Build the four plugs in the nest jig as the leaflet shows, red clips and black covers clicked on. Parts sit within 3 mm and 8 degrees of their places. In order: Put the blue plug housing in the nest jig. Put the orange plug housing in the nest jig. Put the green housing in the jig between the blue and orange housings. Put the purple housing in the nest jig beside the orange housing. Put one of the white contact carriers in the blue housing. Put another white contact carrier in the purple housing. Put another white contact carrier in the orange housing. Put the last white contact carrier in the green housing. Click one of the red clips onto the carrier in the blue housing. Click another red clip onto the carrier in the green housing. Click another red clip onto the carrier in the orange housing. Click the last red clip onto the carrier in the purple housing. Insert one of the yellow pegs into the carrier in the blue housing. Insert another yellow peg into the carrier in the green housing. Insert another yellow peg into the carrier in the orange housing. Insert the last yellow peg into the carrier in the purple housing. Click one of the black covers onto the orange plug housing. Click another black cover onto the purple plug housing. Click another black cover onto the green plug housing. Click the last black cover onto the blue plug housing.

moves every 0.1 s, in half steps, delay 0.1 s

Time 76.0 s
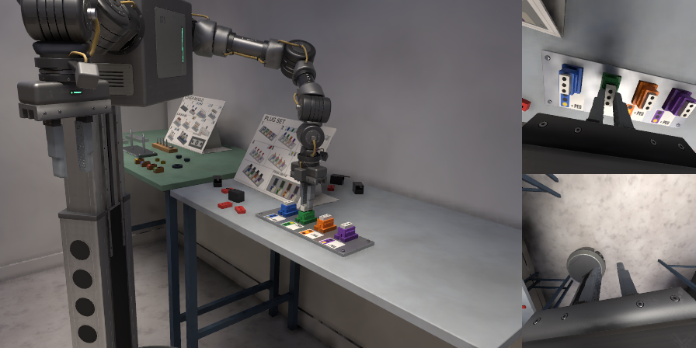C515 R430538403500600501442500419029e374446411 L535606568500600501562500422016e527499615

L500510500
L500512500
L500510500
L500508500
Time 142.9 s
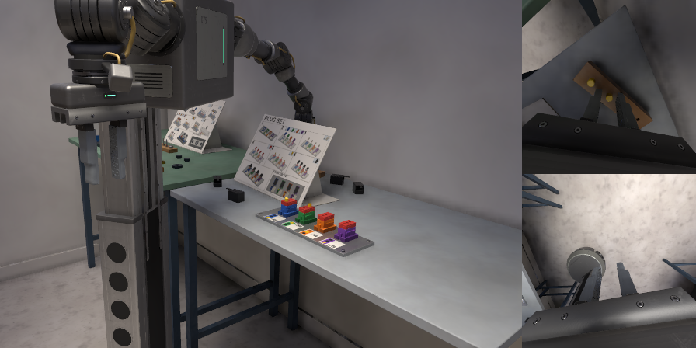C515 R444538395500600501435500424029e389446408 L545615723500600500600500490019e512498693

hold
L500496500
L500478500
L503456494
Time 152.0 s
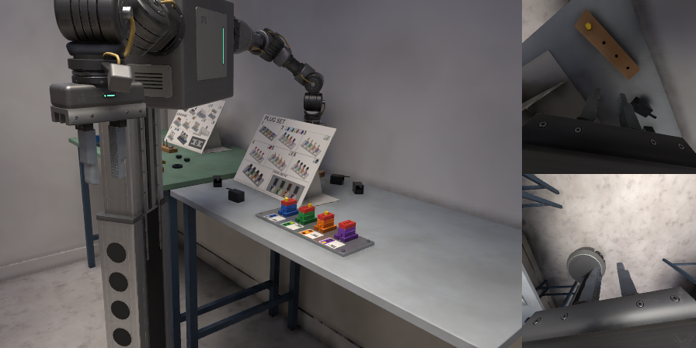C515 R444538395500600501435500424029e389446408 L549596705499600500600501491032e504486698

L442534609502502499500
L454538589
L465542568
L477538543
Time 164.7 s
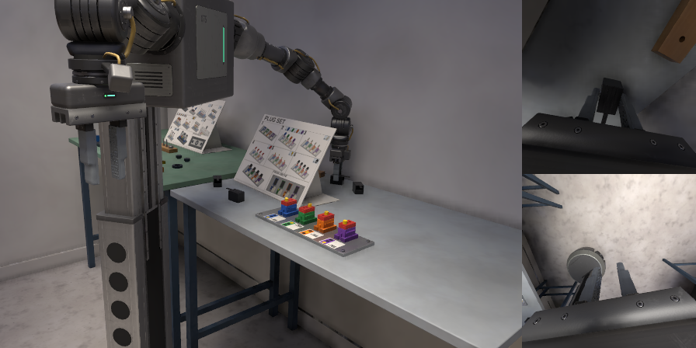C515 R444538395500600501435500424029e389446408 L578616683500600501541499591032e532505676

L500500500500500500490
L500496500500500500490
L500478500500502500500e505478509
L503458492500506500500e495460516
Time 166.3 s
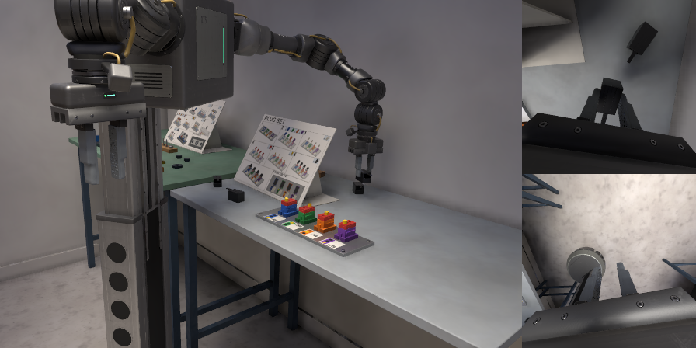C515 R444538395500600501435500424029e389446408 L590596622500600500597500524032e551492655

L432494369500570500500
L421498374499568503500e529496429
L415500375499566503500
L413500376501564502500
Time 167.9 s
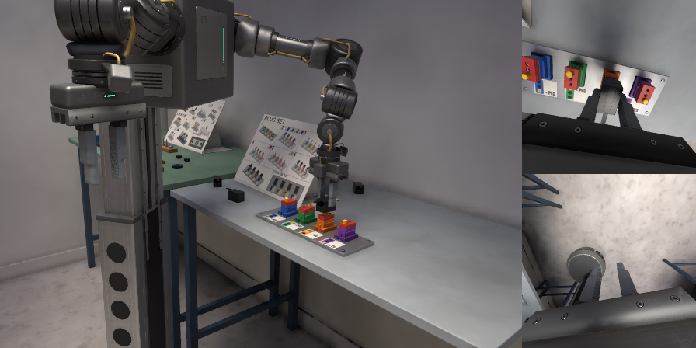C515 R444538395500600501435500424029e389446408 L547599553500600501563500422032e561497602

hold
L501506502500502500500
L502514504
L502520504
L501522502
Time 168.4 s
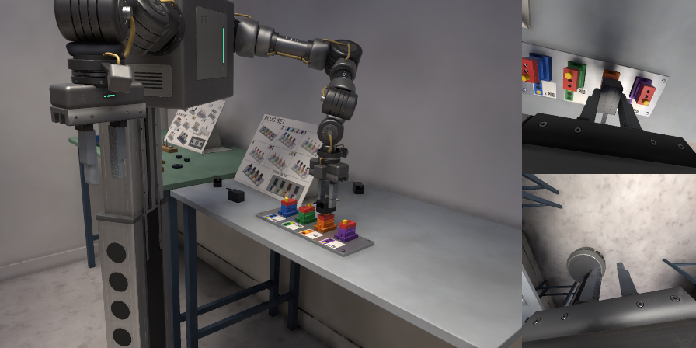C515 R444538395500600501435500424029e389446408 L547600553500600500562500422032e561498602

L500526500
L500532500
L500528500
L500518500
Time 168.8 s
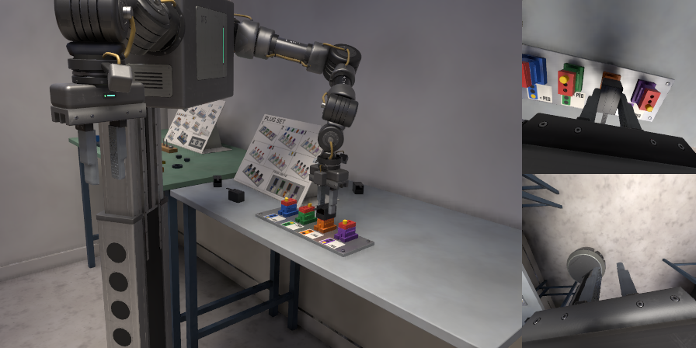C515 R444538395500600501435500424029e389446408 L547605553500600501562500422032e560502601

hold
hold
hold
hold
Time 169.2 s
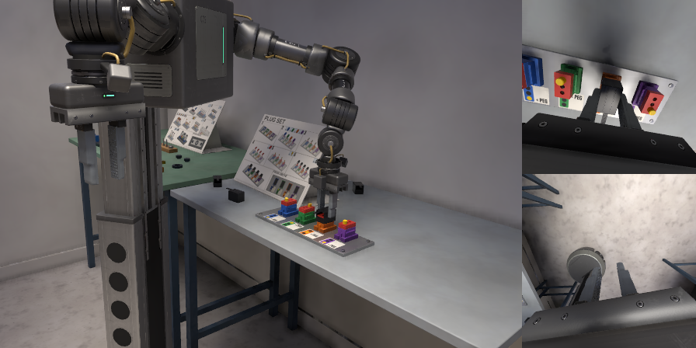C515 R444538395500600501435500424029e389446408 L547607553500600500562500422032e560503601

L501510502
L501516502
L501518502
L501520502
L501512502
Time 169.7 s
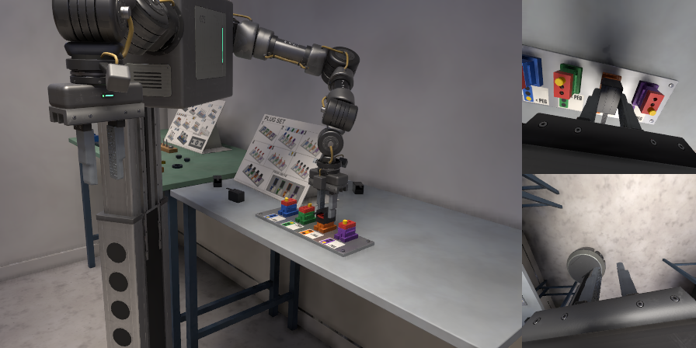C515 R444538395500600501435501424029e389446408 L547608553500600500562500422032e559504601

L501506502
L501500502e502494499
L501496502e503490496
L501498502
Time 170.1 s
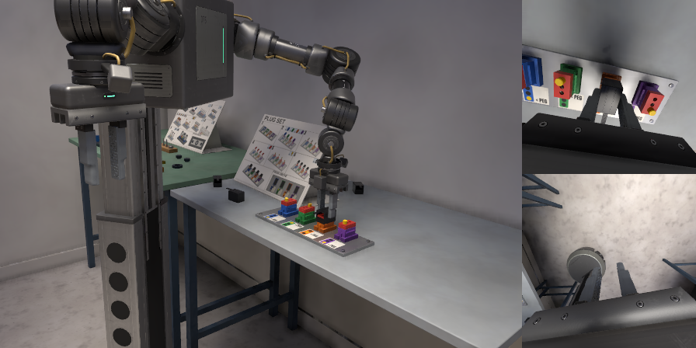C515 R444538395500600501435500424029e389447408 L547607553500600500562500422032e560503601

L499502503
hold
hold
L500502500
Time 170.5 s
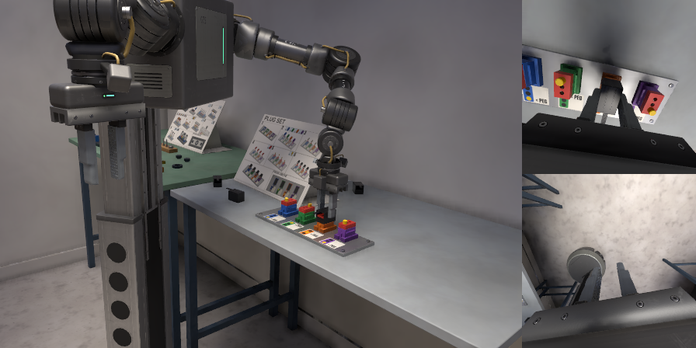C515 R444538395500600501435500424029e389447408 L547607553500600500562500422032e560503601

hold
hold
L501502502500500500512
hold
hold
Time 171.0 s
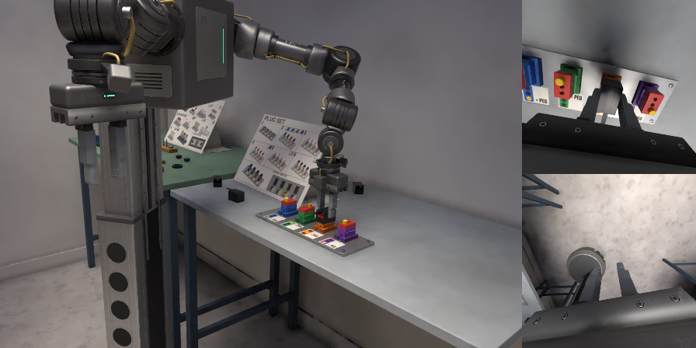C515 R444538395500600501435500424029e389447408 L547607553500600500562500422032e560503601

L500502500
hold
hold
L500488500
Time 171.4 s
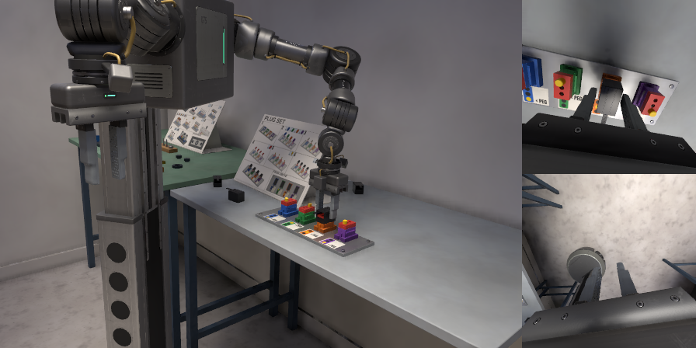C515 R444538395500600501435500424029e389447408 L547608553500600500562500422044e560503601

L500466500
L517452520500496500508
L546452555500490500500
L575464589500480500500
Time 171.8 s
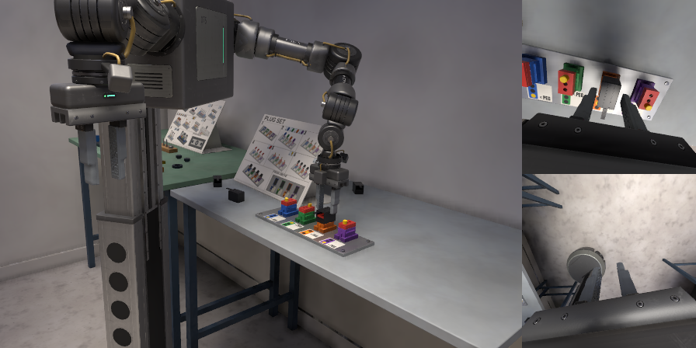C515 R444538395500600501435500424029e389447408 L548603553500600500563500422044e561500603

L592478608500474500500e501466607
L596490617500470500500e494476602
L595496618500466500500e489482596
L592498621500464500500e483486594
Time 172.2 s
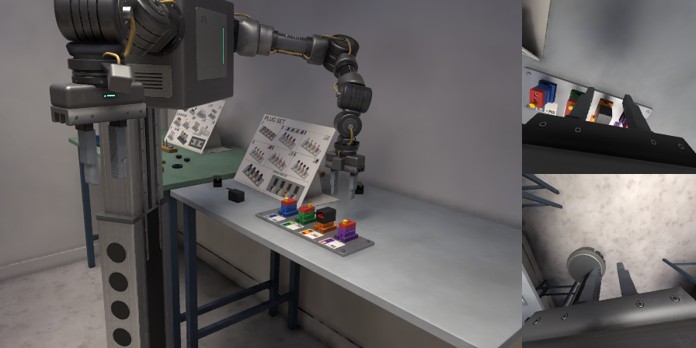C515 R444538395500600501435500424029e389447408 L564598572500600500574500433052e561493621

L586500622500462500500e480490587
L578500629500462500500e477492582
L569500633500460500500
L559500641500460500500
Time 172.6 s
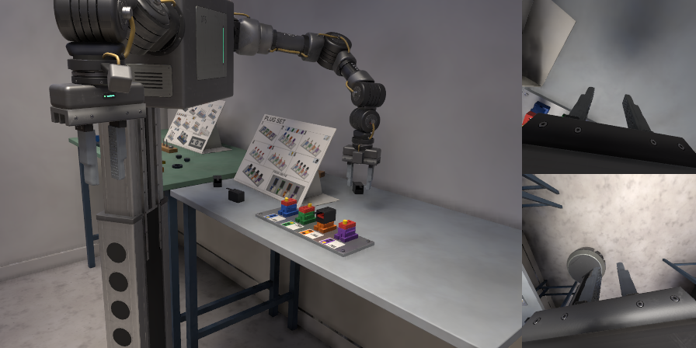C515 R444538395500600501435501424029e389446408 L581597595500600500588500453052e558491638

L545500643500462500500
L533502647500464500500
L523506645502466499500e464502566
L515512638502468499500e468506555
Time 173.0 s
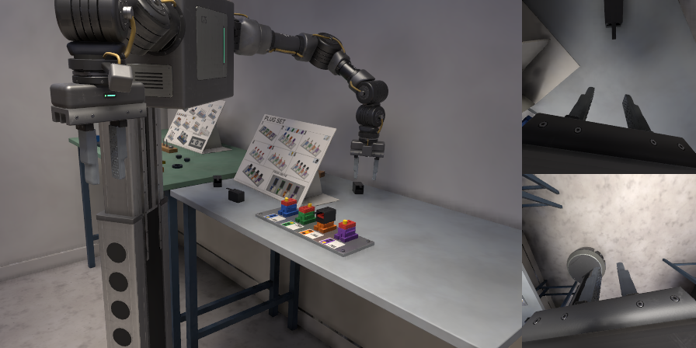C515 R444538395500600501435500424029e389447408 L590598622499600500597501477052e552491653

L511520625500474500500e474510541
L507528605500480500500e480516526
L506536578500486500500
L503536553502490499500
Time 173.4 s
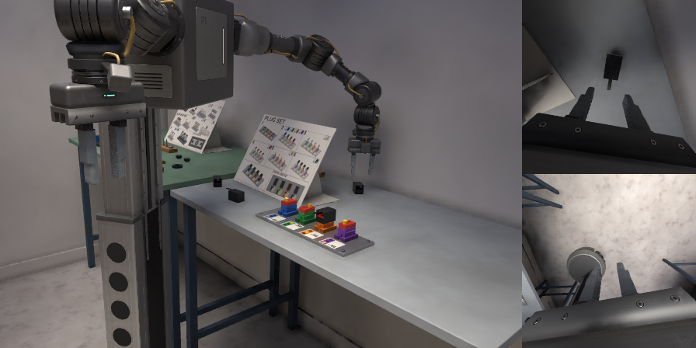C515 R444538395500600501435500424029e389447408 L593601647499600500600501495052e547493661

L502532530
L500522513
L500514504
L500506500
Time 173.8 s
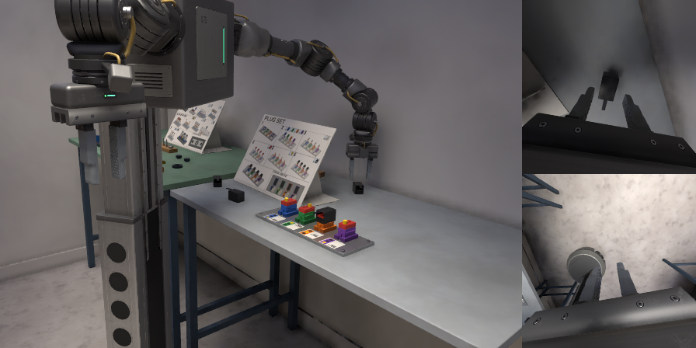C515 R444538395500600501435500424029e389447408 L593607654500600500600500499052e546498661

hold
hold
hold
L498512501500498500500
L496526502
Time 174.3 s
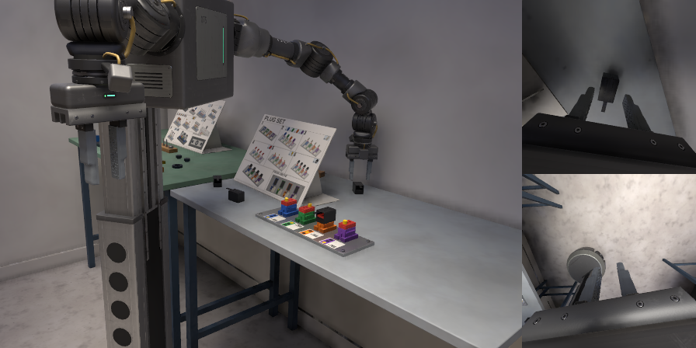C515 R444538395500600501435500424029e389447408 L593608654500600500600500499052e546498661

L496536502
L500536500499500498500
L500530500
L500520500499500498460
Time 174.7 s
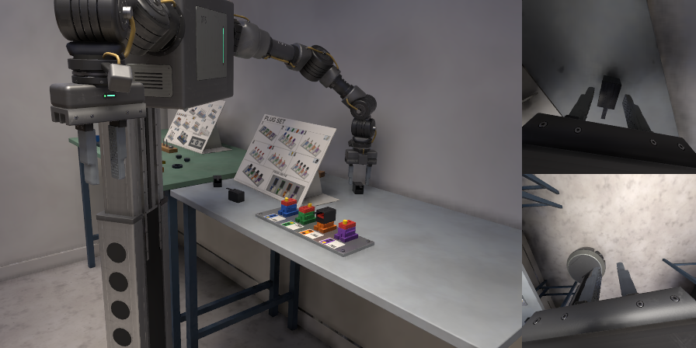C515 R444538395500600501435500424029e389447408 L593614655500600500600500500052e546503659

L500508500500500500460
L500502500500500500460
L500500500500500500460
hold
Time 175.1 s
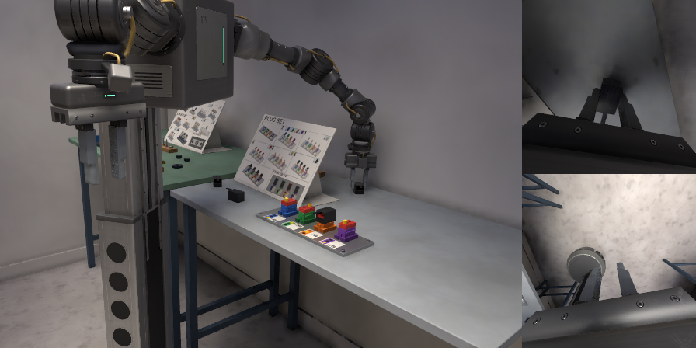C515 R444538395500600501435500424029e389447408 L593616654500600500600500500032e546505658

hold
L500496500
L499480494500502500500
L497460481500504500500
L494448440500510500500
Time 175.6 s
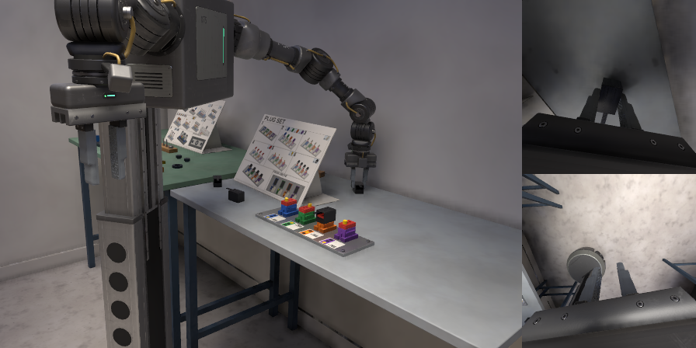C515 R444538395500600501435500424029e389447408 L593615654500600500600500500032e546504659

L489448400500516500500e516454492
L486458363500524500500e526466471
L483470354501530502500e532480452
L480480348499534503500e534492440
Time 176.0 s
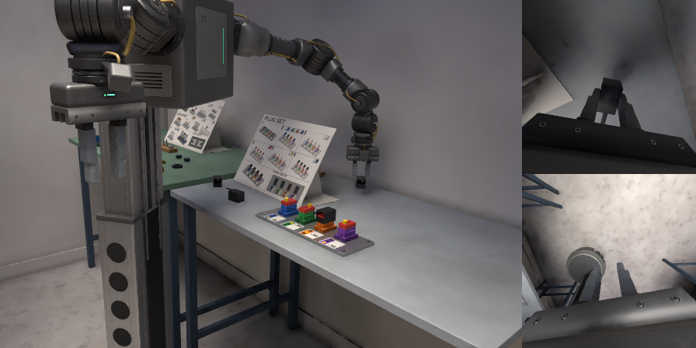C515 R444538395500600501435500424029e389447408 L591606638501600500599499490032e548496658

L479484346498536501500e538492426
L472486350500536500500e536492421
L468484347500538500500e534494413
L462484348500538500500e531496407
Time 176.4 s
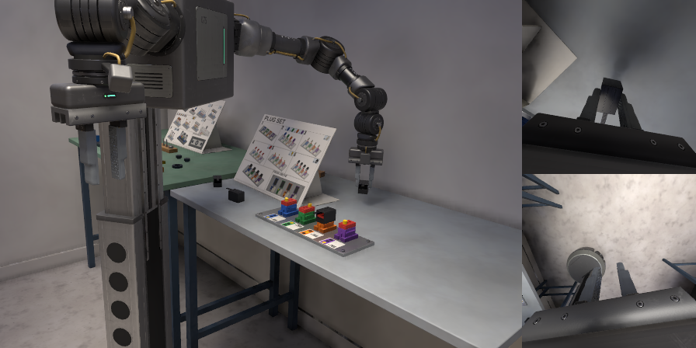C515 R444538395500600501435500424029e389447408 L587602609500600500595500467032e555494645

L457484351500538500500e529496399
L451484354500536500500
L448484356500536500500
L443486359498534501500
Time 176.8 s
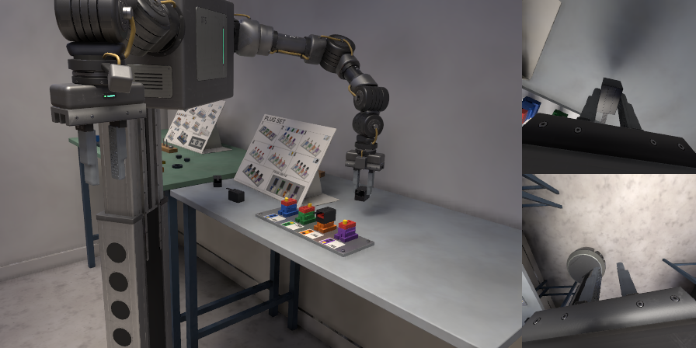C515 R444538395500600501435500424029e389447408 L579599581501600500583500445032e561493626

L442488366500532500500
L443488372500528500500e499498386
L447492384500522500500e493500391
L458498405500516500500e490500411
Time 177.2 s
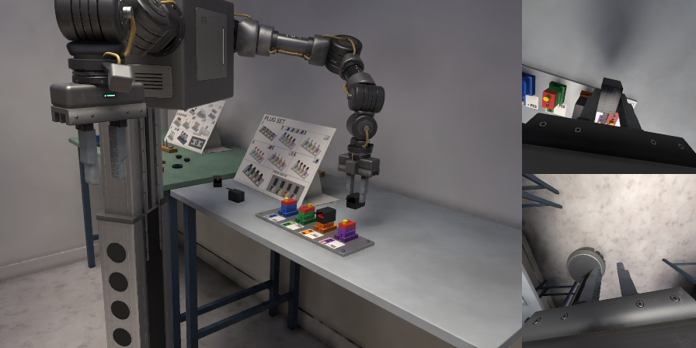C515 R444538395500600501435500424029e389447408 L568597554501600500570500428032e562494605

L467504427498510501500
L478508453498506501500
L485508472498504501500
L494508488500502500500
